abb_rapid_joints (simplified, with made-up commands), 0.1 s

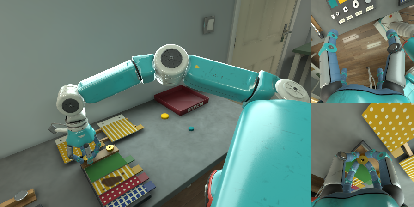R joints 114 15 -112 51 132 -74 162, 555 -10 53, 0 0 -100, -42 -91 -1, 24, tips 0 -18 123, 19 0 123, 0 19 123, -18 0 123. L joints 119 78 -78 85 -62 116 -52, 429 358 320, 0 0 -100, 0 -100 0, 126, tips 0 73 123, 73 0 123, 0 -73 123, -73 0 123. Torso joints 360. Base. Camera 118 292 519, 43 -75 -50, -88 -48 -4
T_ROB_R: MoveAbsJ [114.2,15.3,-111.6,51.1,131.6,-73.8,162.0], v10, fine, tool0;
T_ROB_R: g_MoveTo 23.8;
T_ROB_R: Set_thumb [0.0,-17.9,123.2];
T_ROB_R: Set_index [19.4,0.0,123.2];
T_ROB_R: Set_middle [0.0,19.3,123.0];
T_ROB_R: Set_ring [-18.1,0.0,123.1];
T_ROB_L: MoveAbsJ [118.9,78.2,-77.9,85.0,-62.3,115.6,-51.8], v10, fine, tool0;
T_ROB_L: g_MoveTo 126.1;
T_ROB_L: Set_thumb [0.0,72.7,123.1];
T_ROB_L: Set_index [72.8,0.0,123.1];
T_ROB_L: Set_middle [0.0,-72.8,123.1];
T_ROB_L: Set_ring [-72.8,0.0,123.1];
Set_torso [360.5];
Set_base [0.0,0.0,0.0];

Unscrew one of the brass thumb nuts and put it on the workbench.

T_ROB_R: MoveAbsJ [114.0,15.3,-111.3,51.1,131.4,-74.0,149.2], v20, fine, tool0;
T_ROB_R: g_MoveTo 16.3;
T_ROB_R: Set_thumb [0.0,-14.9,123.0];
T_ROB_R: Set_index [15.6,0.0,123.0];
T_ROB_R: Set_middle [0.0,15.0,123.0];
T_ROB_R: Set_ring [-13.2,0.0,123.1];
T_ROB_L: MoveAbsJ [118.9,78.3,-77.9,85.1,-62.3,115.5,-51.7], v10, fine, tool0;
